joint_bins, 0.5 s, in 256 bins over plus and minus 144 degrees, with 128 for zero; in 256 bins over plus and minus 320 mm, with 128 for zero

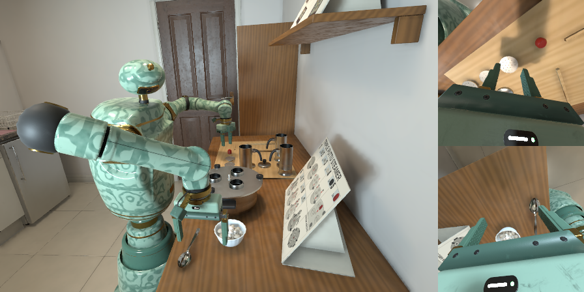R joints 6 118 -11 124 -94 74 -76, 364 -421 961, 0 1 -100, -99 10 0, 110. L joints 129 87 -122 120 -122 104 -46, 383 420 932, 0 -2 -100, 72 69 -1, 44. Torso joints 276. Base. Camera 474 -916 1388, -10 94 -33, 99 8 -6

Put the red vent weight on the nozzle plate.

128 128 128 128 128 128 128 255 122 130 127 116 130 119 148 102 128 128 128 128
